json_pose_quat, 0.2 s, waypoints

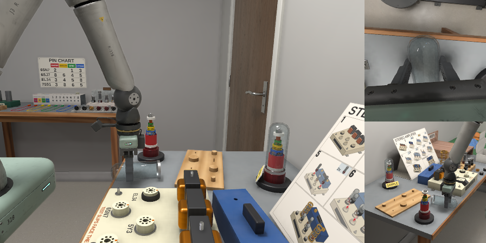R 337 209 824, 0 0 -100, -16 99 0, 54. Camera 458 -465 1125, 5 98 -21, 100 -4 2
{"arm": {"position": [0.337, 0.209, 0.824], "rotation": [0.000, 0.081, -0.997, -0.002], "gripper": 0.054}}

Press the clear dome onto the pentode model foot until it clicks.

{"arm": {"position": [0.337, 0.210, 0.835], "rotation": [0.002, 0.079, -0.997, 0.001], "gripper": 0.048}}
